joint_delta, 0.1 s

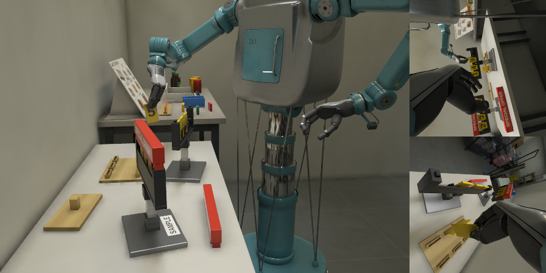R joints 46 39 -52 104 53 -65 -33, 501 -162 990, 33 -22 -92, 29 95 -12, 1, tips 15 39 124, 20 56 125, 4 55 126. L joints -19 94 -63 121 69 52 -84, 236 342 944, 82 4 -58, -17 97 -17, 33, tips 15 -23 124, 21 -71 125, 4 -71 125. Torso joints 421. Base. Camera 1103 992 1216, -57 -78 -26, -81 59 -1

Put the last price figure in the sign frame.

R505527503510690524281499t501513496i500493498m500496498 L500500500500500500500501t500500500i500500500m500500500 B500500500
